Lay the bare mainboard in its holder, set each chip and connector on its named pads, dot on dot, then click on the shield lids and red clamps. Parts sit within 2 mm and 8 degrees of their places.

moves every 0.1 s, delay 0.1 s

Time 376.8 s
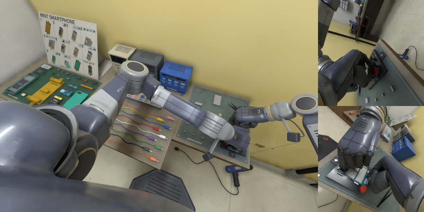C556 R586632311500600501406500534000t521544580i517547624m506544574r490540566l478539560e617594230 L579635296528588538412508547000t516458603i519448606m506456565r490458558l478459553e477576331

R499495499e503494502 Lt503491494i503509494m500500497l500499498
R499495500 Lt502495497i502504497m500499497r499499498l500499498
Ri500499500 Lt502500499i501500500r499499498
Lt501504501i500497502m500499498r500499498
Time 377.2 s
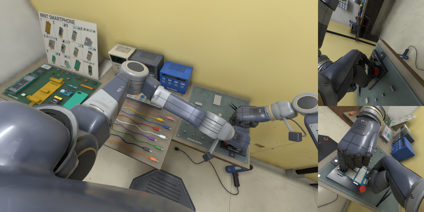C556 R586631311500600501406500534000t521544580i517549625m506544574r490540566l478539560e618592230 L579635296528588538412508547000t516458604i521448606m507455561r490457555l478458550e477577331

Li499497502m500500502r500500501l501501501
R499499499 Lm500501504r500501503l501501503
R499498500500499500500 Lt502491495i502508494m500501506r500502504l501502504
R499497502500495500500 Lt504481488i504517487
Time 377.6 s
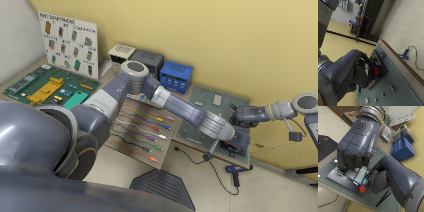C556 R586630311500600501406499533000t521544580i517548625m506544574r490540566l478539560e618592230 L579635296528588538412508547000t517460604i522447606m507456565r490458558l478459552e477576331

R499496503500492500500 Lt505478484i503520484m500500501r500500501l501500500
R499494503499492500500 L498501500t504482487i500514490m500500497r500499497l500499498
R499493502500493500500 Lt505487491i503512491r500499497
R499494501 Lt505491494i503508494m500500497l500499498
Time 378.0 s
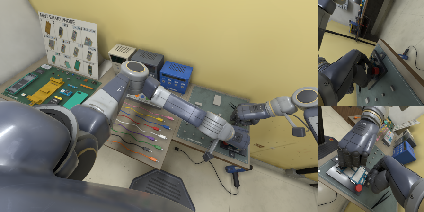C556 R586628312499600500402499522000t521544580i517548625m506544574r490540566l478539560e619590235 L579635296528588538412508546000t514458603i519449606m507456564r490457557l478459552e477577331

R499496500 Lt504496497i502504497m500499497r500499498l500499498
Lt503500500i501500500r500499498
Lt503504501i501497502m500499498
Li499497502m500500502r500500501l500500501
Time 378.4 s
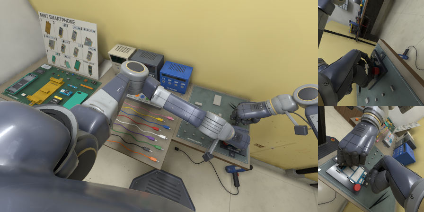C556 R586627312499600501402499521000t521544580i517548625m506544574r490540566l478539560e619589235 L579635296528588538412508547000t516459604i521447606m507454561r490457555l478458550e477577331

Lt501503501m500501504r500501503l501501503
Lt501492496i501507495m500501505r500502504l501502504
Lt503482489i503516488
Lt505478484i504520483m500500501r499500500l500500501
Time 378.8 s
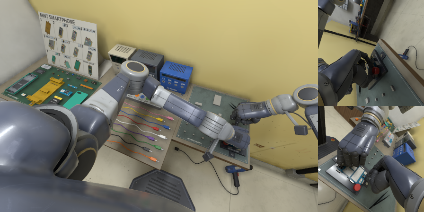C556 R586627312499600500402499522000t521544580i517548625m506544574r490540566l478539560e619589235 L579635296528588538412508546000t517458603i522449605m507456566r490458559l479460553e477576331

Lt504482487i502516488m500500497r500499497l500499498
Lt504487491i503513491
Lt504491494i503509494l500499498
L499498500t503495497i502504497m500499497r500499498l500499498
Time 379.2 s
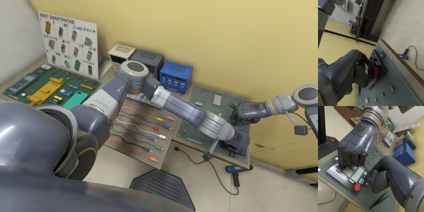C556 R586627312499600500402499522000t521544580i517548625m506544574r490540566l478539560e619589235 L579635296528588538412508547000t515458604i519449606m507455563r490457556l478458551e477577331

L499497500t502500500i501500500r499499498
L499495500t502504501i501497502
L499491499m500500502r500500501l501500501
L499487499m500501504r500501503l501501503
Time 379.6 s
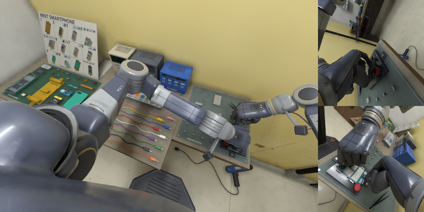C556 R586627312499600500402499522000t521544580i517548625m506544574r490540566l478539560e619589235 L579633296528588538412508547000t517461604i521446607m507455561r490457555l478458550e477575331

L495481498t501492496i501507495m500501506r500501505l501502504
L486475494500498500500t503482488i503517487m500501504r500501503
L481476494499494501500t504477483i504520482m500500501r500500501l501500500e492489505
L483483500498491501500t503482487i502516488m500500497r500499497l500499498e494493503
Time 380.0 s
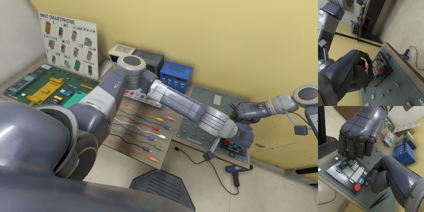C556 R586627312499600500402499522000t521544580i517548625m506544574r490540566l478539560e619589235 L574623295526588538410508543000t516458603i520449605m507456566r490458559l479460553e474571333

L484489505496487502500t503486491i503512491
L481490508495483503500t503491494i503508494m500500497l500499498
L476488510495480503500t502495497i502504497m500500497r500499498l500499498
L471485513494477502500t501500500i501500500r500499498
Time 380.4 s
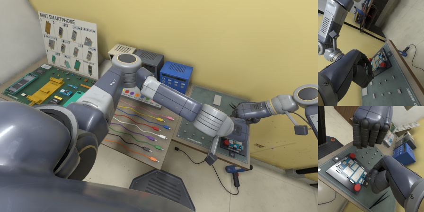C556 R586627312499600500402499522000t521544580i517548625m506544574r490540566l478539560e619589235 L565619298514592537402507519000t516458603i519448606m507456562r490457556l478458551e471571334

L465483515493474502500t501504501i501497502m500499498r500499498l500499498e484497504
L460482518492471502500i499497502m500499502r500501501l500501501e480496505
L454480521491470501500m500500504r500501503l501501503e473497504
L449479523491469500500t501492496i501507495m500501505r500502505l501502504e465500504
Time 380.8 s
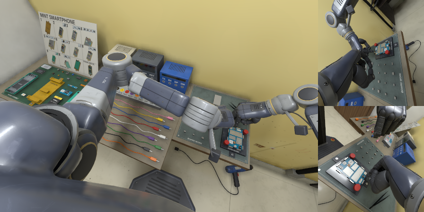C556 R586627312499600501402499522000t521544580i517548625m506544574r490540566l478539560e619589235 L547611306498596527403505476000t517462604i520445607m507455563r490457556l478458551e461570335

L444479525491470499500t503482488i503517487e457499501
L441479525492472498500t504477484i504521483m500500501r499500500l500500501e451501497
L440479526493473498500t504482488i503516488m500500497r500499497l500499498e445501494
L438480526494476497500t503486491i503513491e439502486
